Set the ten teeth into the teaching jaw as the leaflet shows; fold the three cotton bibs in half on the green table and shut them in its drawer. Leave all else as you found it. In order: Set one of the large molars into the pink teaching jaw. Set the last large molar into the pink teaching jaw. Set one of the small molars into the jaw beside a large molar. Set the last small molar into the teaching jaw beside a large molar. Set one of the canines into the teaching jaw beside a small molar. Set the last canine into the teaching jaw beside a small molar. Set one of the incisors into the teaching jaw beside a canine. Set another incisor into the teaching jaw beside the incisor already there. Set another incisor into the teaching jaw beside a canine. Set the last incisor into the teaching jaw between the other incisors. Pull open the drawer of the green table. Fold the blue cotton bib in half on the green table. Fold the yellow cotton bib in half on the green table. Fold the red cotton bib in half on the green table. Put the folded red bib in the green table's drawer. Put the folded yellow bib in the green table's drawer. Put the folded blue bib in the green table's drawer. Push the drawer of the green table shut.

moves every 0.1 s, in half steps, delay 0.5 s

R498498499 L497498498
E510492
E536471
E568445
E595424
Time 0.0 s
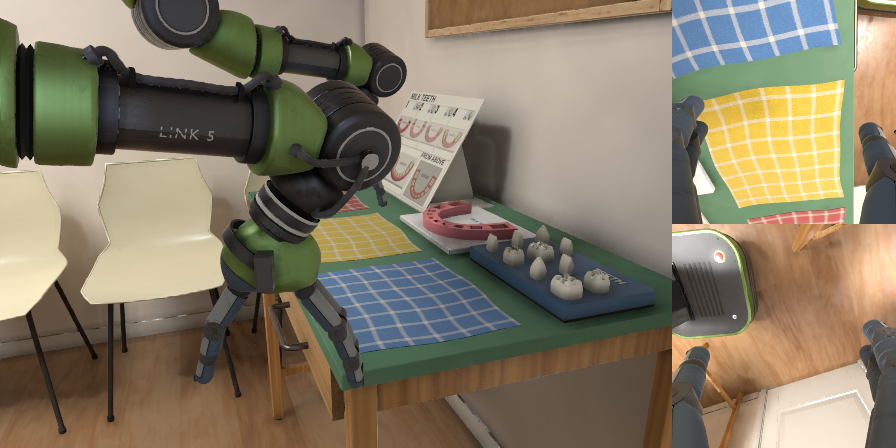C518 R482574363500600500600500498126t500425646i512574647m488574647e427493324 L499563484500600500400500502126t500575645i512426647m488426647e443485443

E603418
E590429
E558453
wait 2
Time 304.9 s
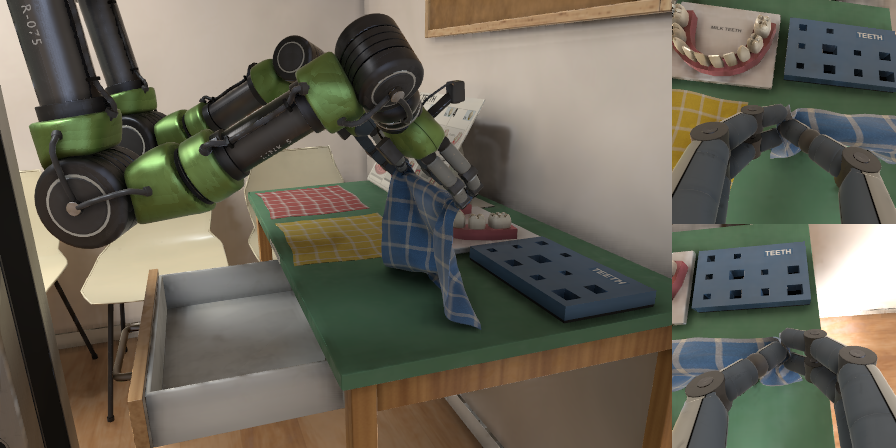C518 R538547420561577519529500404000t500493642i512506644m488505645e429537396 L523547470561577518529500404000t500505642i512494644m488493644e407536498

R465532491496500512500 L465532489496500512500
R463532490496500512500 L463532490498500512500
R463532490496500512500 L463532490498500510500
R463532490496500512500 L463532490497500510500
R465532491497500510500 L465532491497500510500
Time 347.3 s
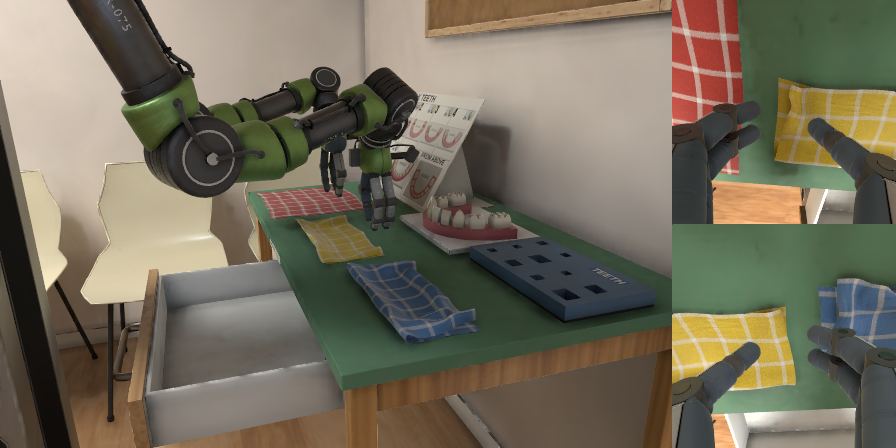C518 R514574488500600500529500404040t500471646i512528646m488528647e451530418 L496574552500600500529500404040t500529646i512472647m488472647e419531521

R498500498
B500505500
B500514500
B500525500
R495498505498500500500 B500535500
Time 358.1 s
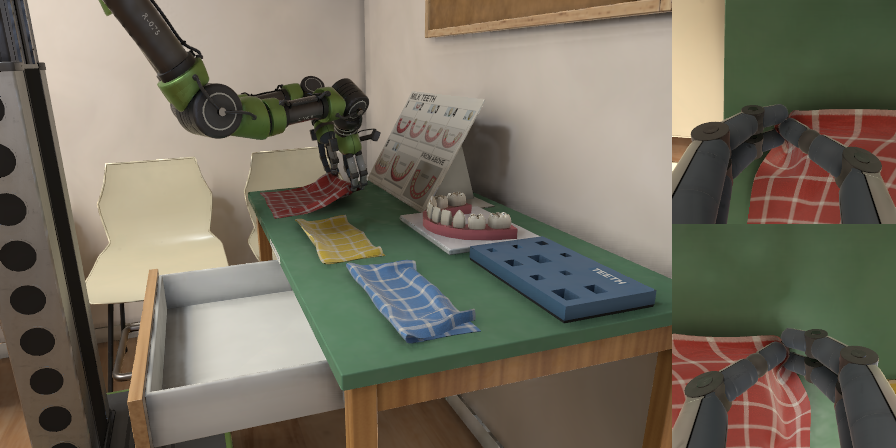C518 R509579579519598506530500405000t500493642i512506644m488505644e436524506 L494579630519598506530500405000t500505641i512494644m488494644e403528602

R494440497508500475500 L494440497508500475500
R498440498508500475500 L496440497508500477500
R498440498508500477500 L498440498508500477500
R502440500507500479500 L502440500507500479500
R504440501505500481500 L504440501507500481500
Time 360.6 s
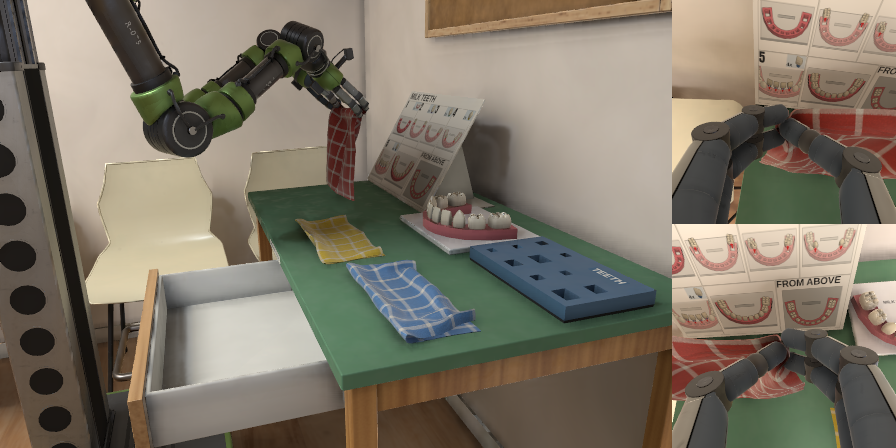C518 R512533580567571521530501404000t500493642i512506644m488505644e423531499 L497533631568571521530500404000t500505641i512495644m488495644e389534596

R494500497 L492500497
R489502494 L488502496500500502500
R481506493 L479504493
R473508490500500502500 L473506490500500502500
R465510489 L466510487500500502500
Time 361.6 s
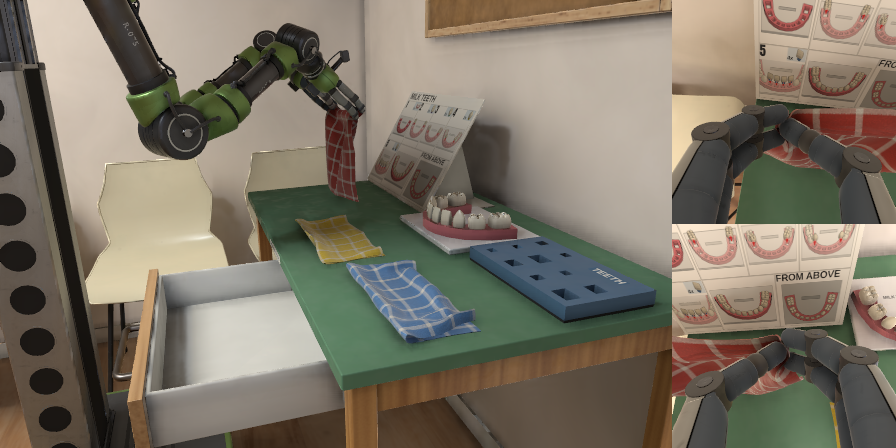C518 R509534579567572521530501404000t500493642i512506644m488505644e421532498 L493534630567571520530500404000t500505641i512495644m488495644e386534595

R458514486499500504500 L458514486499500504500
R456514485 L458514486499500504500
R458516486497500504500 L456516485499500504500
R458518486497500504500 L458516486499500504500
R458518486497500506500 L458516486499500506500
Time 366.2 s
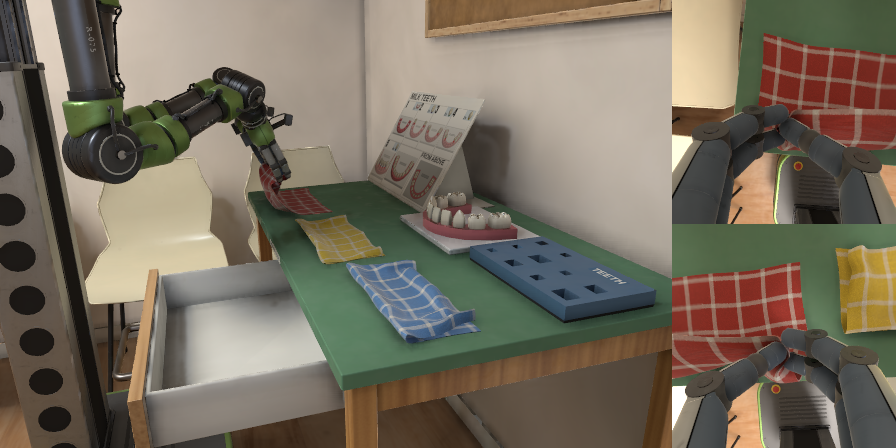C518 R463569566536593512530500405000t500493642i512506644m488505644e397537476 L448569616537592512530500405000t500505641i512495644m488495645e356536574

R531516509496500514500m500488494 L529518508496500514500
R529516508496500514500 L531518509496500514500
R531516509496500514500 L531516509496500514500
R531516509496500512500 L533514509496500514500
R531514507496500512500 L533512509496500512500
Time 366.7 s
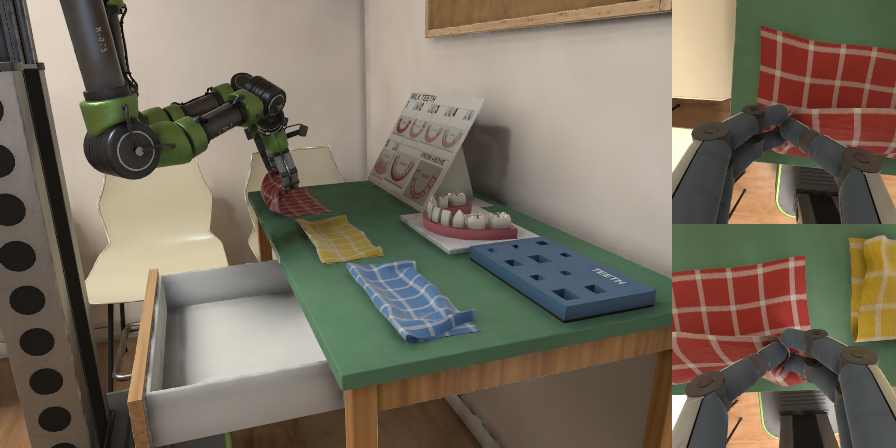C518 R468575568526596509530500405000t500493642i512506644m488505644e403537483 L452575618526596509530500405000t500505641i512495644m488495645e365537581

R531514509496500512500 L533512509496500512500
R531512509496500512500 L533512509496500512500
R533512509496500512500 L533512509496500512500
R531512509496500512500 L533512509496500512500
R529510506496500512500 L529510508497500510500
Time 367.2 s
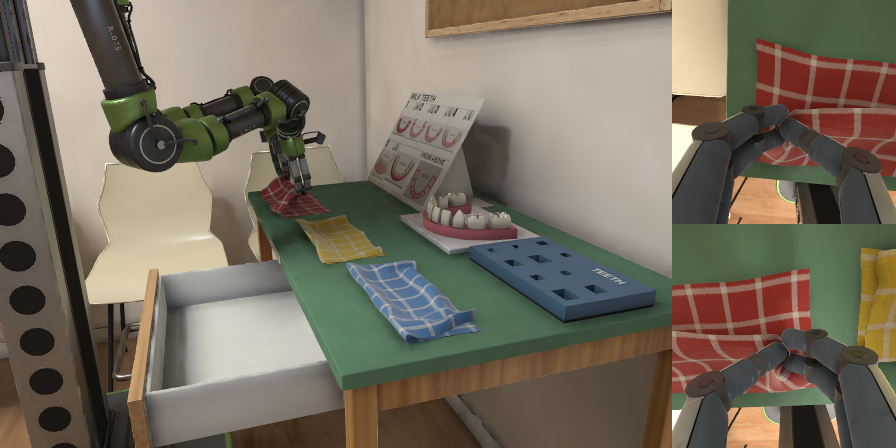C518 R475580570514599505530500405000t500493642i512506644m488505644e411535490 L460580620515599505530500405000t500505641i512495644m488495644e375537588

R523508506497500510500 L525506508497500508500
R518506505 L519504505499500506500
R512504502499500504500 L514502504499500504500
R506502499 L506502501
hold
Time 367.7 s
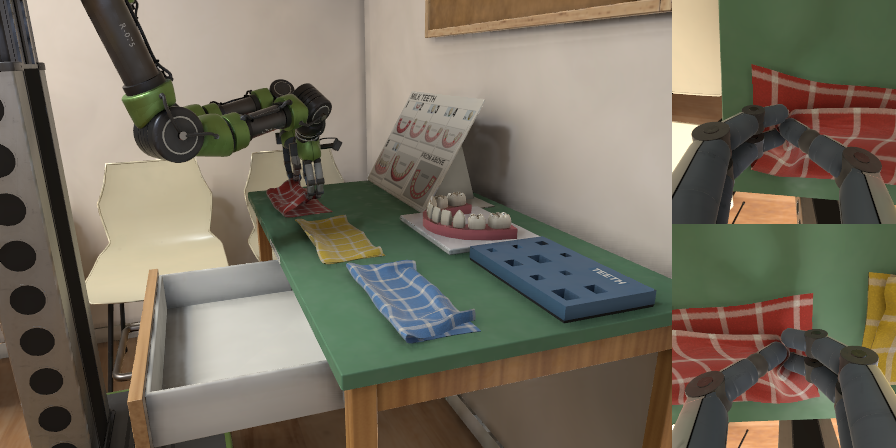C518 R482583572505600502530500405000t500493642i512506644m488505644e420532497 L467583623505600502530500405000t500505641i512495644m488495644e385535594

hold
hold
R502498500 L500498500
Rm500488495 L502498500
R502498500t500508497i500493497m500493497 Lt500493497i500507497m500506497
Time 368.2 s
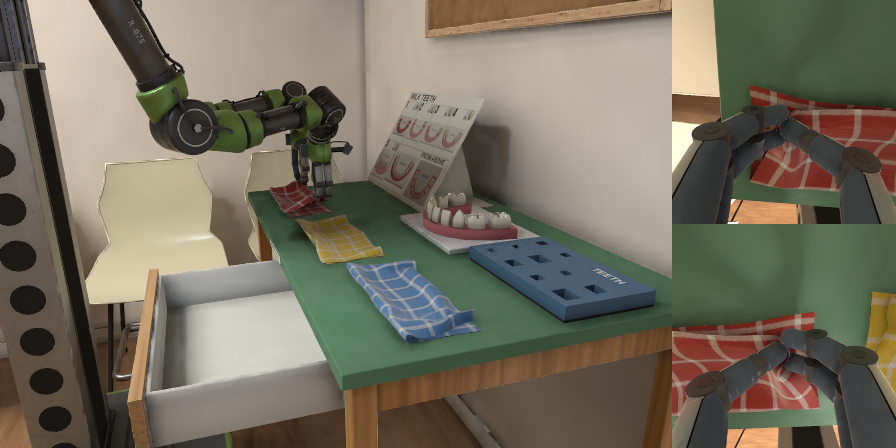C518 R486585573500600500530500405000t500493642i512506644m488505644e426530500 L472584624501600500530500405000t500505641i512495644m488495644e391533597

R500500498t500498501i500502500m500503500 Lt500503502i500497500m500497500
Rt500491503i500508502m500509502 Lt500510504i500491502m500490502
Rt500489504i500509502m500510502 Lt500512504i500490502m500489502
Ri500508502 Lt500511503i500491502
Rt500496501i500504501 Lt500505501i500496501m500496501
Rm500501500 Lt500501500
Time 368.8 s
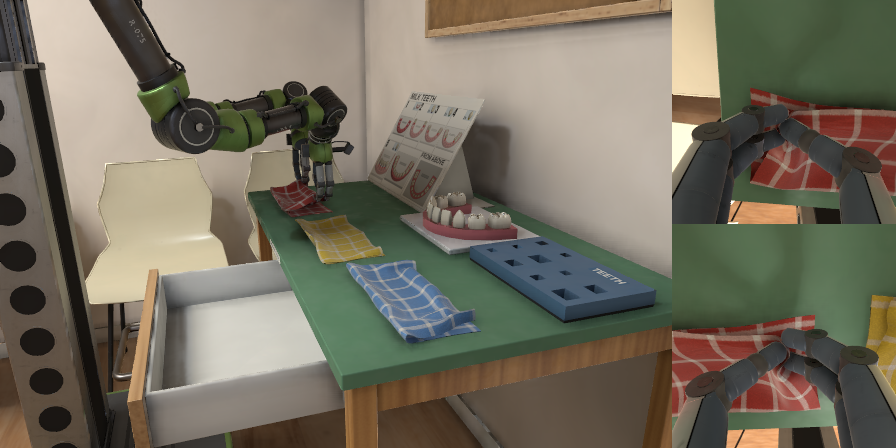C518 R487585574500600500530500405000t500493642i512507644m488506645e426530501 L472584624501600500530500405000t500505641i512494645m488495645e392533597

Rm500501500
R501498494 L498498502
R502498488t500499500i500501500 L497498508t500501500i500499500
R503498482 L494498513
R505498481t500498500i500502500m500502500 L493498517i500498500m500499500
R505498479t500499500 L491498519t500501500
R505496479t500496500i500504500m500504500 L491496519t500504500i500496500m500495500
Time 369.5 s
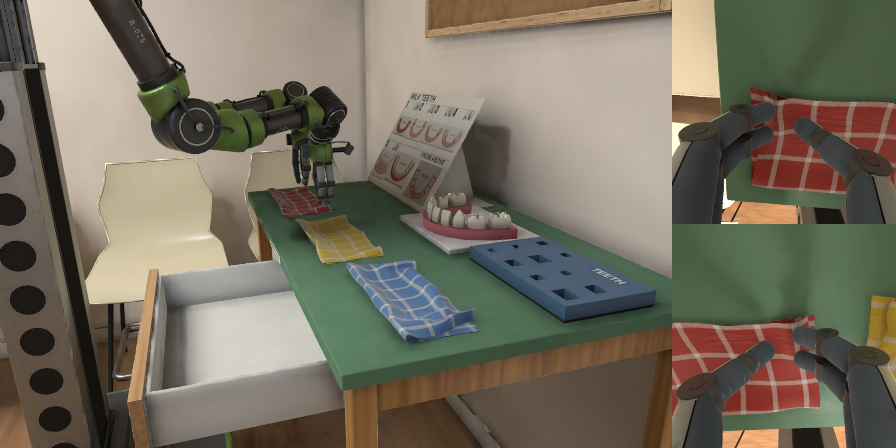C518 R487585574500600500530500405015t500483645i512516647m488515647e426530500 L472584624501600500530500405016t500517645i512484647m488484647e392533597

R503494478 L491494519m500496500
R503490480t500496500i500504500m500504500 L494490515i500496500m500496500
R502484486t500492500i500509500m500509500 L497484510t500508500i500491500m500491500
R501480492 L497478504
R498472498i500506500 L498472500
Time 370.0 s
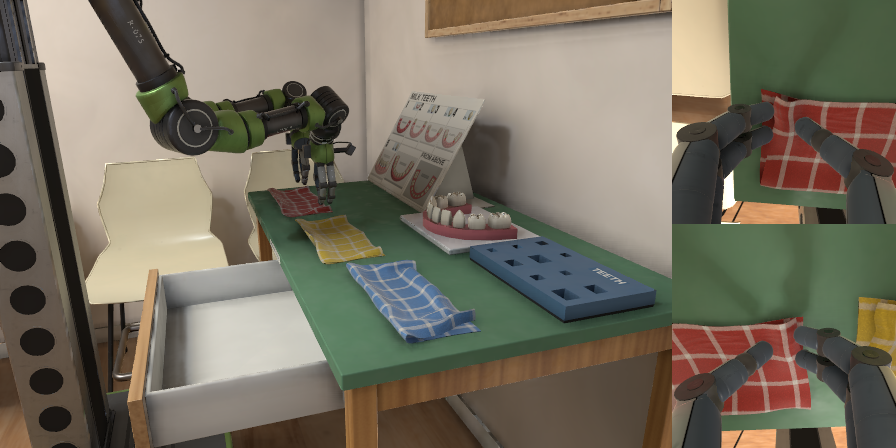C518 R488585570500600500530500405019t500481645i512517647m488517647e426530499 L471584628501600500530500405018t500518645i512483647m488483647e392532598

R498468498 L498468498
R498470500t500499500 L498468498
R498474498 L498474498
R498484498 L500482498
hold
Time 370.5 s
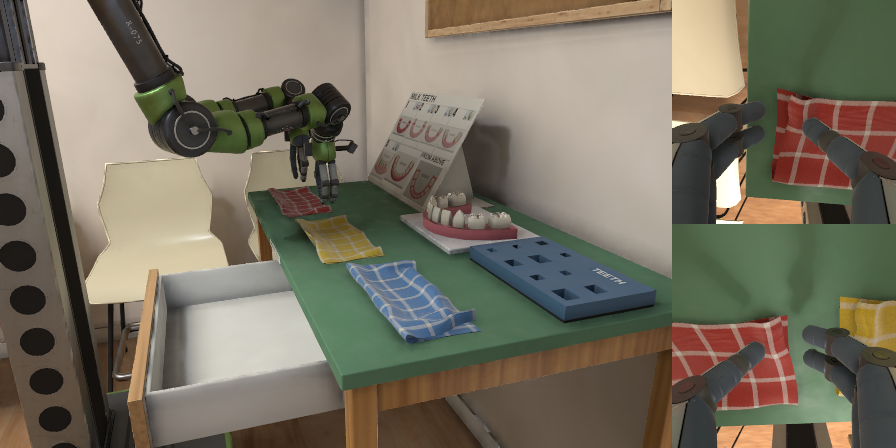C518 R489582567500600500530500405035t500473645i512525647m488525647e425531497 L470582631501600500530500405035t500526645i512475647m488475647e392532600

hold
hold
R494498497t500496500i500504500m500504500 L492500497t500504500i500496500m500496500
R486500496502500500500 L487500494498500500500
R479502495t500496500 L479502489t500504500
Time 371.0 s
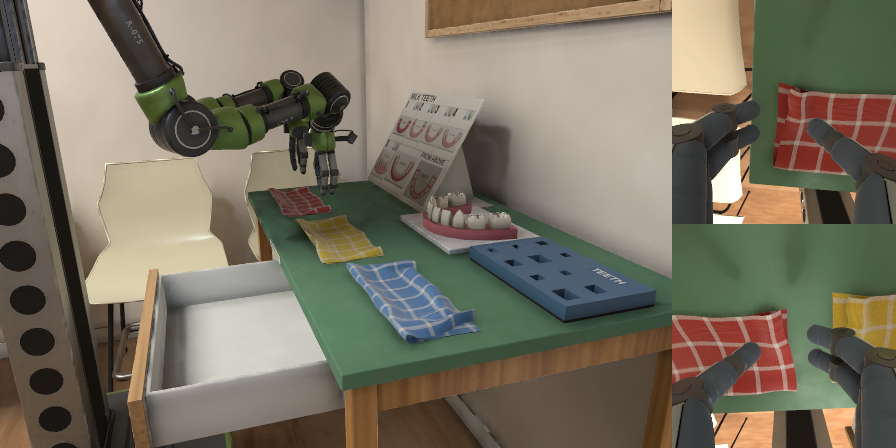C518 R489577567500600500530500405040t500471645i512528647m488528647e426530498 L470577631501600500530500405040t500529645i512472647m488472647e393532600

R471504494504500501500i500502500 L472502486496500497500
R463504492506500501500 L464504482496500497500
R455506491506500503500 L459506480495500495500
R451506491506502503500 L455506477495500495500
R451506491506502503500 L453508477494500497500
R451508489506500501500 L455510477494500497500
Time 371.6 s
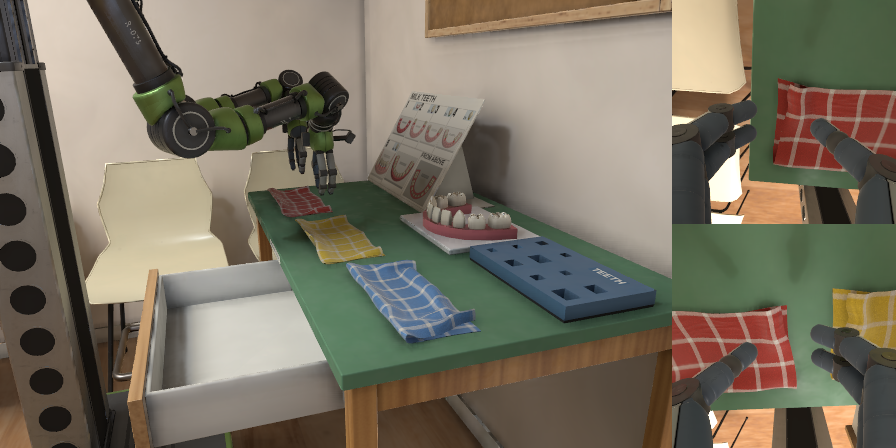C518 R487577567500600501530501405046t500468645i512531647m488531647e424531497 L469576630501600500530499405046t500532645i512469647m488469647e392532599

R453512489506500501500 L457514477
R459522490 L463520480496500499500
R467530493 L468528485495500503500
R477534494 L475534490
R484534496 L483532493497500504500
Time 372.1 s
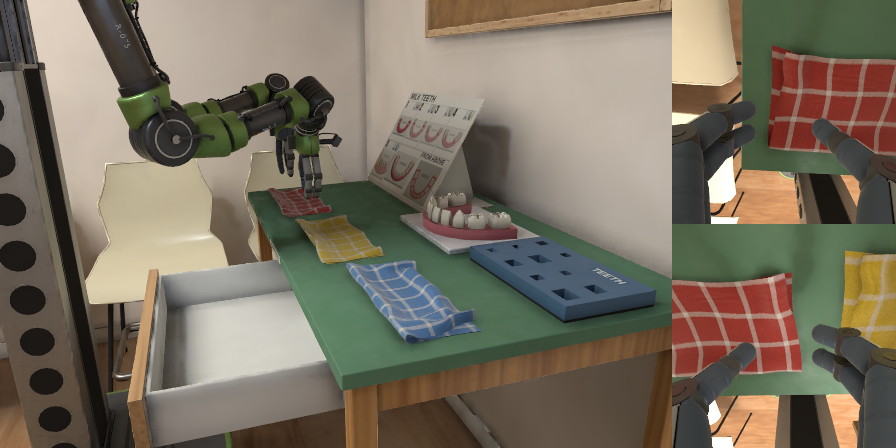C518 R478578565498600505529505404048t500467645i512532647m488532647e417534492 L460578626504600496530495405048t500533645i512468647m488468647e383535594

R490526497 L490526497
R494520497 L494520497
hold
L498504498
hold
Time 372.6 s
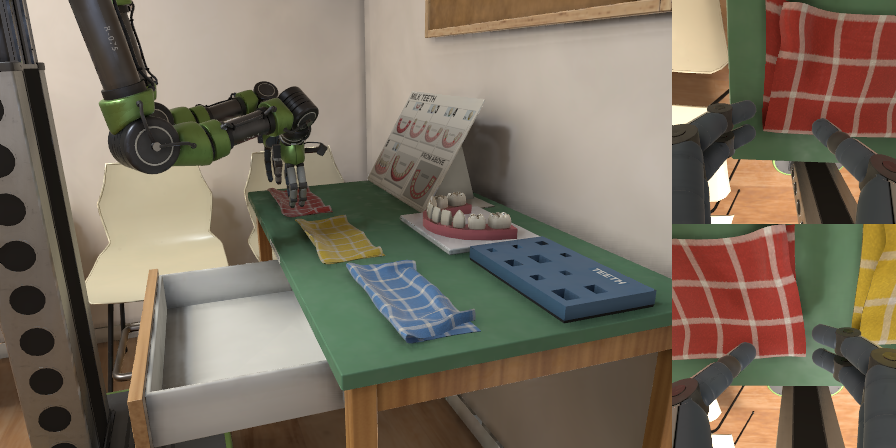C518 R470583564498600507529507405048t500467645i512532647m488532647e410536487 L452583622503600492530492405048t500533645i512468647m488468647e377536590

hold
R498504498 L498502498
R498508498 L498506498
R498510498 L498510498
R498510500 L500510500
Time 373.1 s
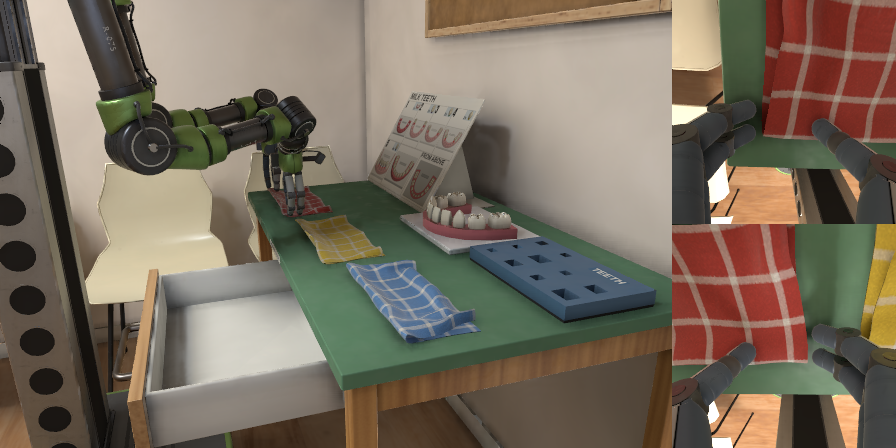C518 R469587563498600507529508405048t500467645i512532647m488532647e409536486 L451587622502600492530492405048t500533645i512468647m488468647e376536590

R500510500 L500510500
R500510500 L500508500
L498508498
hold
hold
R498506500
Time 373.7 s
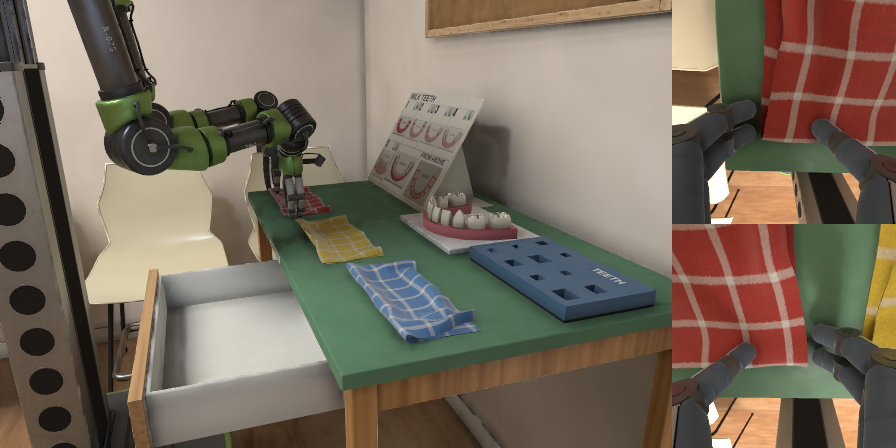C518 R468589563498600507529507405048t500467645i512532647m488532647e409536486 L451589622502600492530492405048t500533645i512468647m488468647e376536590

R498506502t500504499i500497500m500497500 L499506496t500496500i500503500m500503500
R497506504t500512498i500491499m500491499 L499506494t500488498i500509499m500508499
R497506506t500514497i500489498m500489498 L501506492t500486497i500511498m500511498
Rt500518495i500484497m500484497 L501506490t500482494i500517496m500517496
R495504505t500518494i500483496m500480496 Lt500485495i500515497m500516497
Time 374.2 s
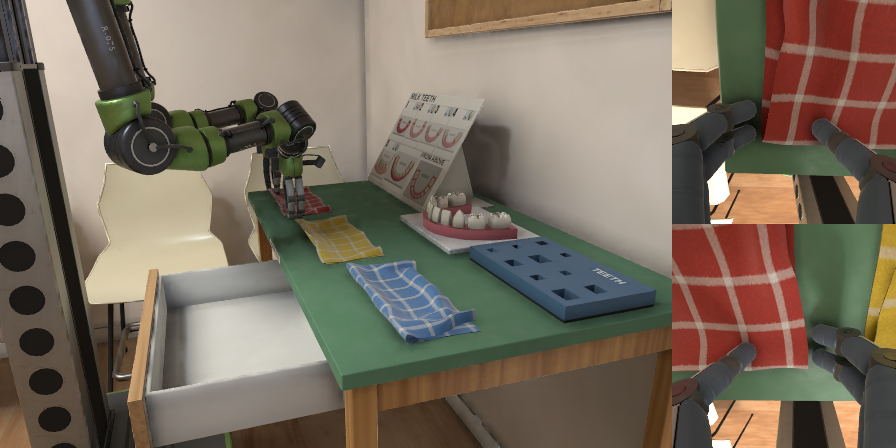C518 R468590563498600507529507404048t500467645i512532646m488532646e409536486 L451590622502600493530492405047t500533645i512469646m488468646e376536590

R495502505t500515495i500486497m500483497 L499502492t500486495i500514497m500516497
Rt500510497i500489497m500488497 L499498494500500500500t500491498
R495498503502500500500t500503501i500494500m500494500 L499498494t500496501i500505500m500506500
R497498504t500498503i500498501m500499501 L499498494t500501503i500501501m500501501
R497500504t500496504i500500502m500502502 L499500494t500503503i500500502m500500502
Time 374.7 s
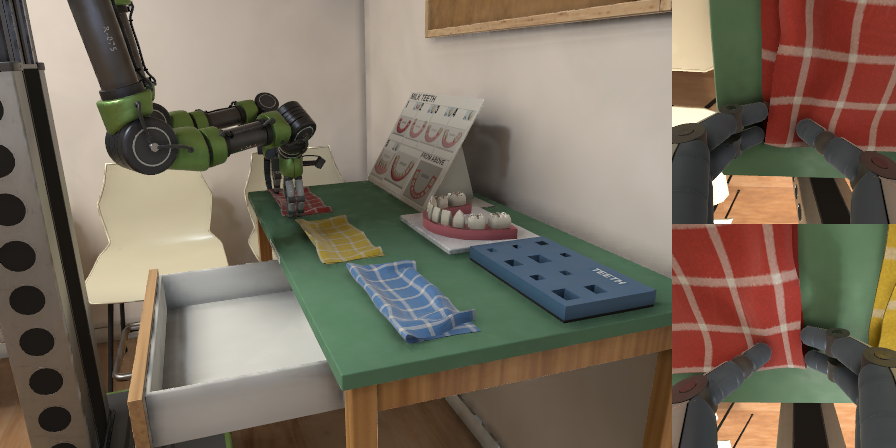C518 R468590564498600507529507404021t500483642i512521644m488522644e410536487 L452590621502600493530492405019t500516641i512481644m488479644e376537590

R497500504m500502502 L501500494
R497500504t500496503i500501502m500502502 L501500494t500503502i500499501m500499501
R497500504t500499501i500499501m500500501 L501500494i500500501m500500501
R497500504t500502500i500497500m500498500 L501500492t500499500i500502500m500502500
R497502504t500504499i500495499m500496499 Lt500496499i500504499m500505499
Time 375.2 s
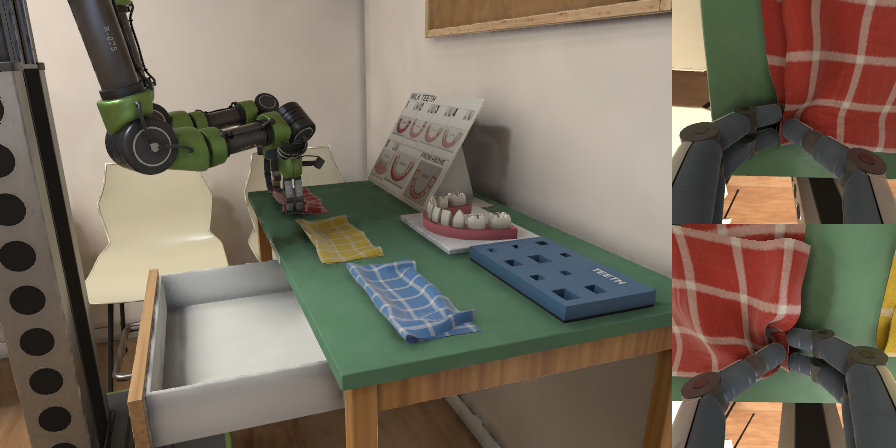C518 R468590565498600507529508405001t500492641i512511644m488510643e410536487 L452590620502600492530492405001t500508641i512489643m488489644e376537589

R497502506t500509496i500491497m500492497 L501502492t500489495i500510496m500510496
Rt500511495i500489496m500490496 L501500494t500487494i500512496m500512496
R497500506t500514493i500487495m500487495 L501500494t500487493i500512495m500512495
Rt500512494i500489495m500488495 L501500494t500487494m500512495
R497500504t500512494i500489495m500487495 L501500494m500512495
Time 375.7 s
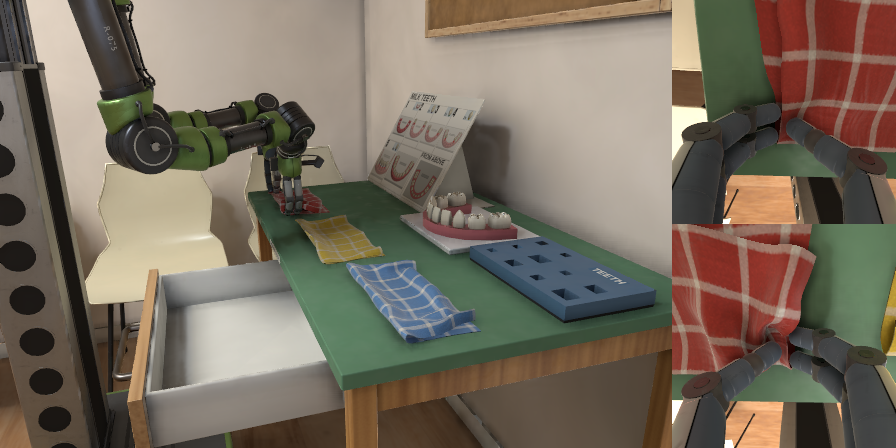C518 R468590566498600508529508405005t500490643i512512646m488511645e410536487 L452590619502600493530492405004t500510643i512489645m488489645e376537589

R497502504
L499500496i500511495
hold
hold
hold
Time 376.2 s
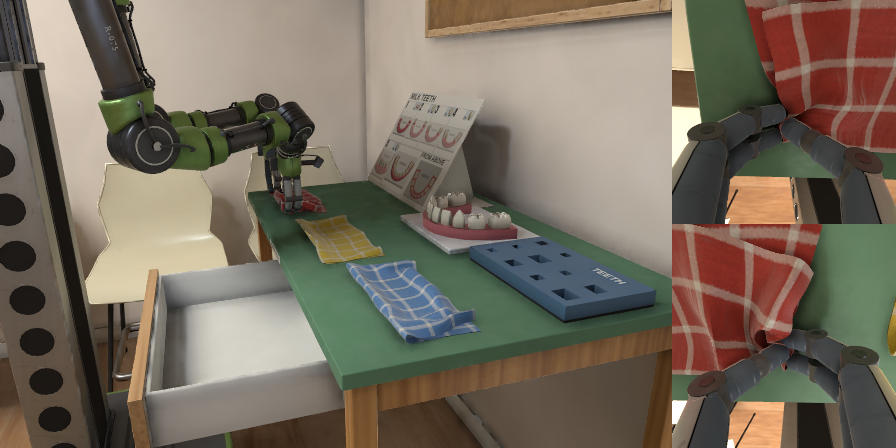C518 R467590567498600507529508405000t500496641i512506644m488508644e410536488 L452591618502600492530492405000t500506641i512493644m488492644e375537589

R498500500 L498498498t500487494
R498496498 L498496498
R499492496498498500500 L498492500502500498500m500513495
R499490492 L498488500i500512495
R500484490t500512494i500489495 L496484501505500497500t500487493
R500482488498500498500 L496484501m500513494
R500480488 L494482501505500497500i500512495
R500482488496500499500m500488495 L494482499
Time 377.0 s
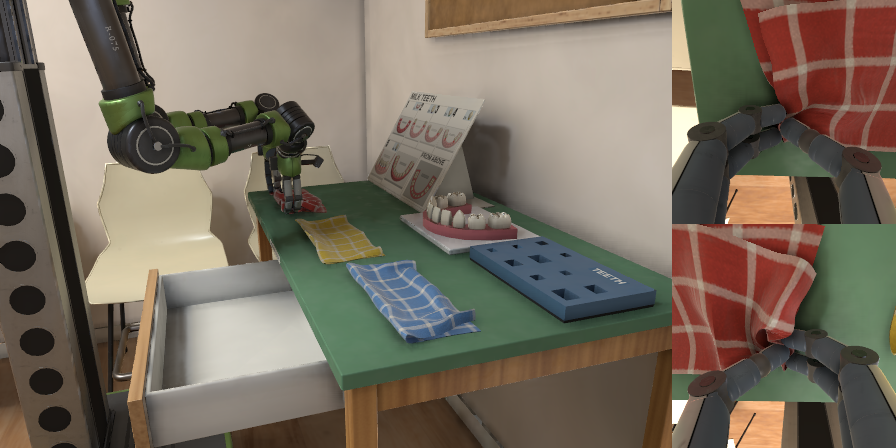C518 R467590568497600508529508405000t500496641i512506644m488508645e410536488 L452590617502600492530492405000t500506642i512493644m488491645e375537588

R500482486 L494482499505500497500
R500482484498500500500 L494482499
R500482484498500498500 L494482499503500496500
R500484484 L494480499503500496500
R500486484498500500500 L494484499
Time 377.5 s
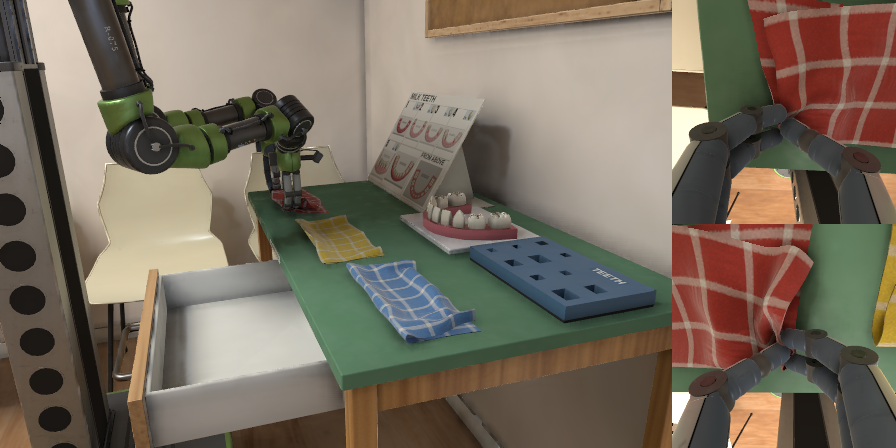C518 R467587566498600506530506405000t500496641i512506644m488507644e410536487 L452587618504600495530494405000t500505642i512494644m488492645e374537587

R500488486 L494486499502500498500
R500490490 L494490499
R499492494 L496492499502500498500
L496494499
hold
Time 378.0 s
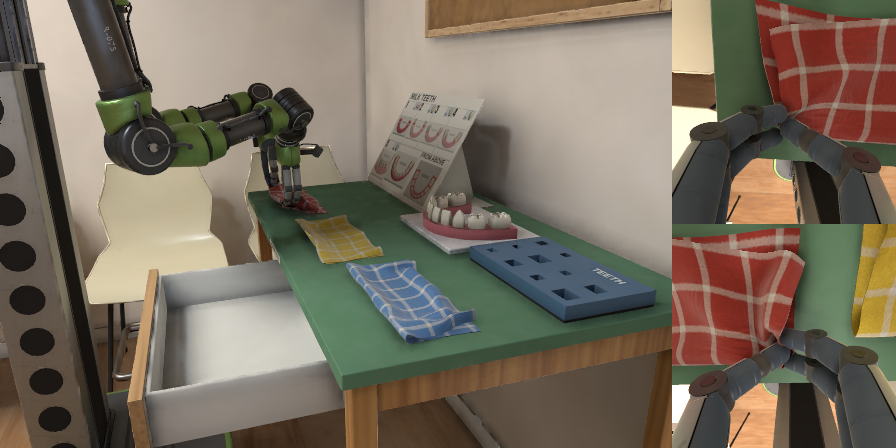C518 R468583563499600504530504405000t500496641i512506644m488506644e409536486 L451583618507600497529495405000t500506642i512494644m488492645e372537586

hold
R498500498
hold
hold
hold
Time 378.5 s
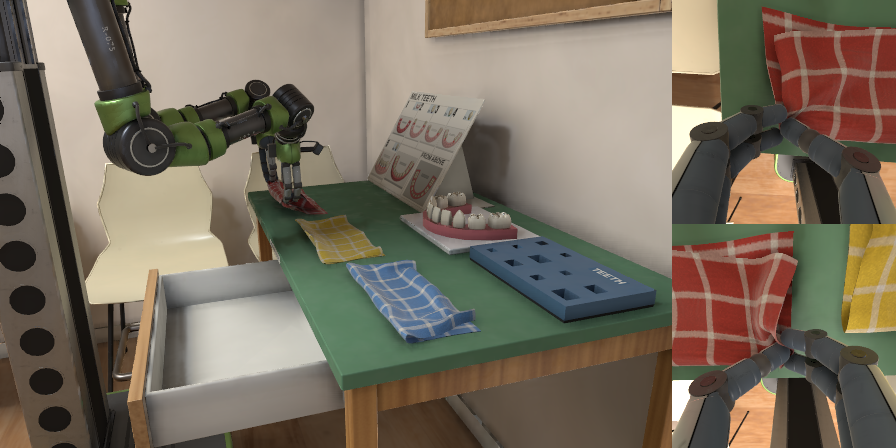C518 R468582561499600504530504405000t500496641i512506644m488506644e409536486 L450582618507600499529496404000t500506642i512494644m488492645e371537585

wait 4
R498494498500500498500 L498496498
R496490497 L497490495500500498500
R495484495499500496500 L495484495
R493482495 L495480495503500496500
R491476493501500494500 L493476495505500497500
R491472493501500494500 L491472493505500495500
R489468490501500494500 L489470490503500494500
R489468490499500494500 L489468490503500494500
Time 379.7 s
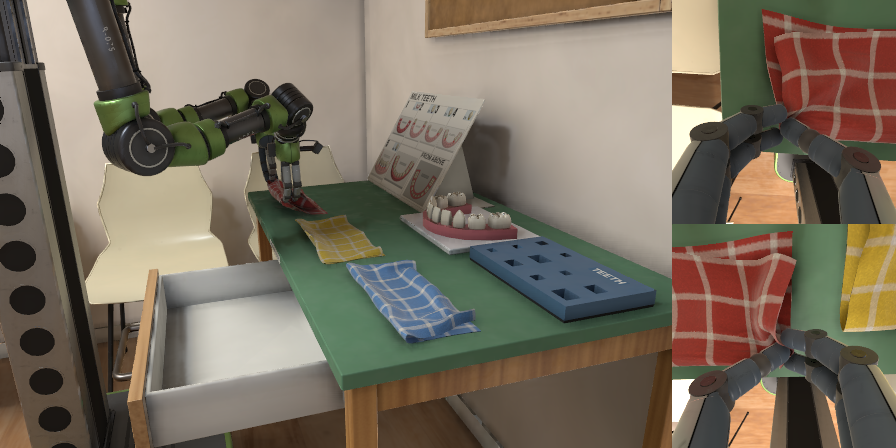C518 R468581561499600504530504405000t500496641i512506644m488506644e408536486 L450581618508600499529496404000t500506642i512494644m488492645e371537585

R489468490499500494500 L489468490503500496500
R489468490499500494500 L489470490503500496500
R490470488501500494500 L488470488503500496500
R486472488501500494500 L488470488503500496500
R486472486501500494500 L488470488
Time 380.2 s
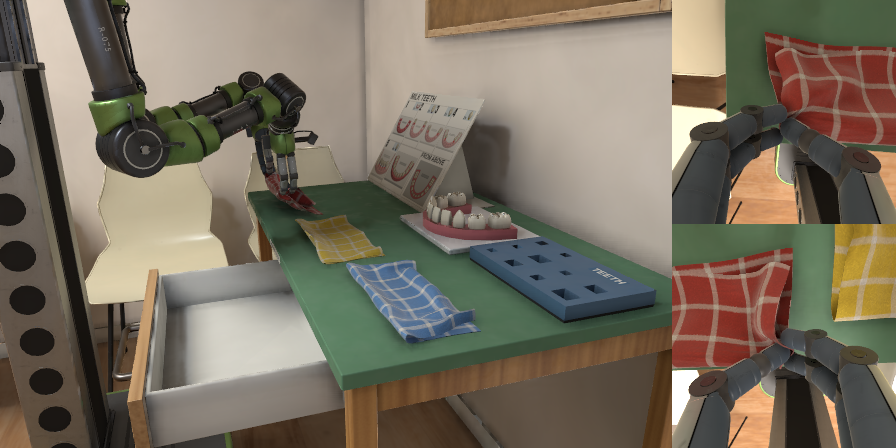C518 R466575559504600504530503405000t500496641i512506644m488506644e406537484 L448575616512599501529498404000t500506642i512494644m488493645e368537584

R486470486 L486472486502500498500
R486470486499500494500 L486472486502500498500
R486472488 L486474486502500498500
R486476488499500494500 L488474488
R489478490 L489478490502500498500
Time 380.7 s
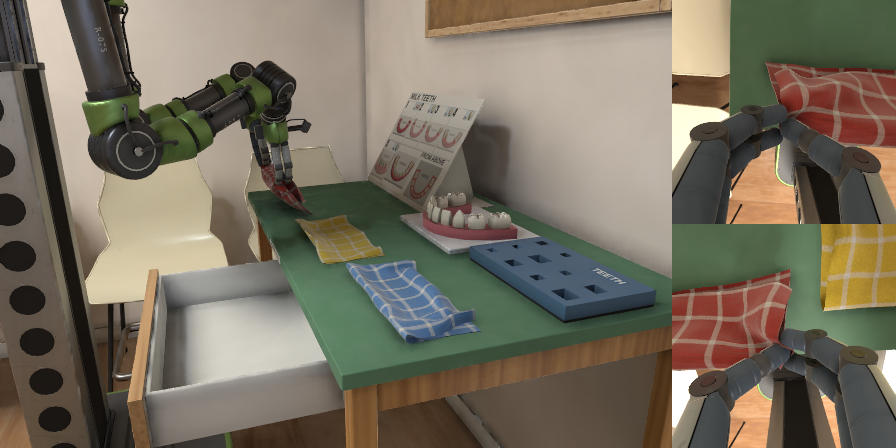C518 R464569557508600504530501405000t500496641i512506644m488506644e404537482 L446568614514599503529499404000t500506642i512494644m488493645e366537582

R491482491 L491482491
R493488493500500498500 L493488493500500498500
R495492495
hold
hold
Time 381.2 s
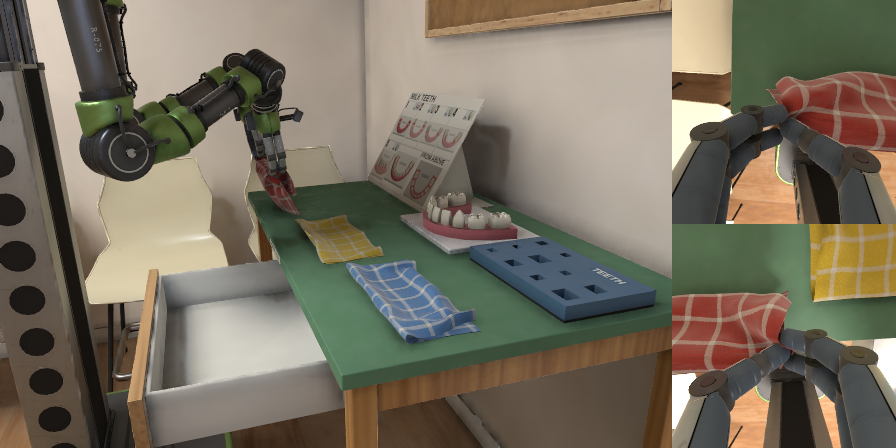C518 R461563555512599503530500405000t500496641i512506644m488506644e401537480 L444563612515599505529500404000t500506642i512494644m488493645e363537580

hold
hold
hold
hold
hold
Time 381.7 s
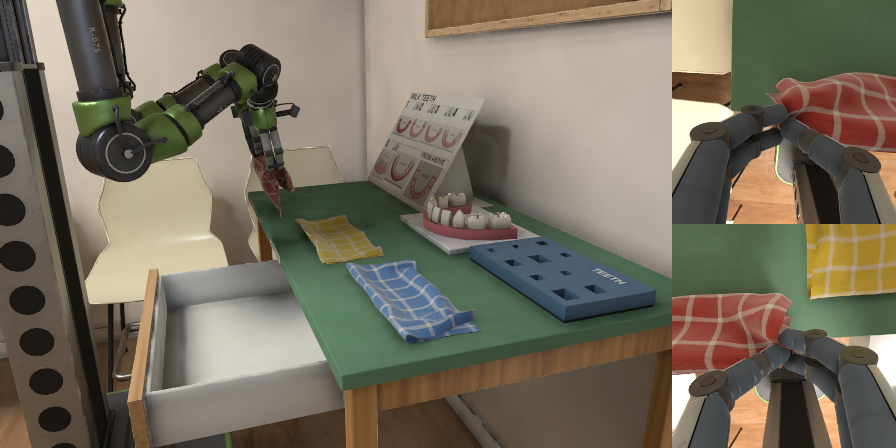C518 R460561554514599504530499404000t500496641i512506644m488506645e400537479 L443561611517599505529500404000t500506642i512494644m488493645e362537579

hold
hold
hold
hold
hold
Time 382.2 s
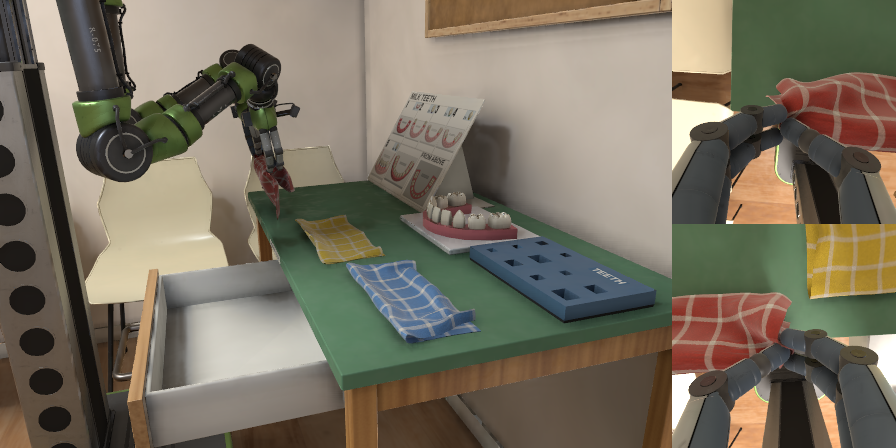C518 R460561554514599504530499405000t500496641i512506644m488506645e400537479 L443561611516599505529500404000t500506642i512494644m488493645e362537579

hold
hold
hold
hold
hold
